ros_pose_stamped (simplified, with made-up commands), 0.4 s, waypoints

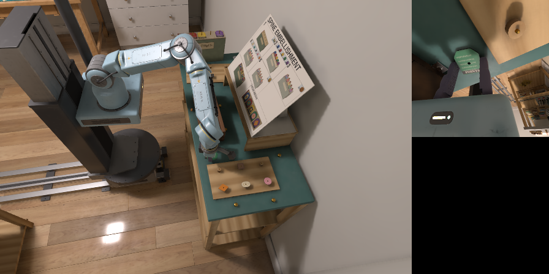R 506 -381 815, 7 -2 -100, -28 -96 0, 41. Base. Camera 413 -837 1670, 8 55 -83, 99 -9 4
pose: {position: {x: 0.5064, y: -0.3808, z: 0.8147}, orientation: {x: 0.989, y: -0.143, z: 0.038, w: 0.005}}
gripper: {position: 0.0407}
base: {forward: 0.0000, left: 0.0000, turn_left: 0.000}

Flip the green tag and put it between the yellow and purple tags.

pose: {position: {x: 0.4976, y: -0.3788, z: 0.8809}, orientation: {x: 0.994, y: -0.100, z: 0.041, w: 0.006}}
gripper: {position: 0.0344}
